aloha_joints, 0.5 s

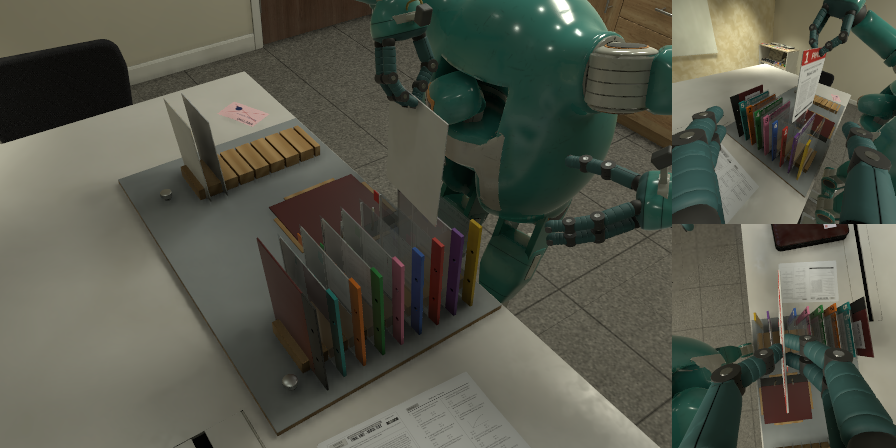R joints 118 45 -57 105 110 -82 104, 363 67 450, 10 42 -90, 98 -20 2, 0, tips 0 -7 144, 12 6 146, -12 6 145. L joints 113 136 -108 120 -7 60 -172, 328 334 403, 40 -87 -27, -89 -44 9, 126, tips 0 75 145, 12 -74 147, -12 -74 147. Torso joints 468. Base. Camera 992 633 947, -48 -57 -67, -76 65 0
[1.977, 2.373, -1.881, 2.101, -0.121, 1.046, -2.999, 1.00, 0.000, 0.075, 0.145, 0.012, -0.074, 0.147, -0.012, -0.074, 0.147, 2.052, 0.792, -0.988, 1.837, 1.927, -1.429, 1.813, 0.00, 0.000, -0.007, 0.144, 0.012, 0.006, 0.146, -0.012, 0.006, 0.145, 0.468, 0.000, 0.000, 0.000]

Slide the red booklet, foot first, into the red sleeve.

[1.976, 2.373, -1.881, 2.101, -0.121, 1.045, -2.999, 1.00, 0.000, 0.075, 0.145, 0.012, -0.074, 0.147, -0.012, -0.074, 0.147, 2.039, 0.784, -0.999, 1.842, 1.912, -1.425, 1.803, 0.00, 0.000, 0.018, 0.128, 0.012, -0.015, 0.134, -0.012, -0.014, 0.135, 0.467, 0.000, 0.000, 0.000]
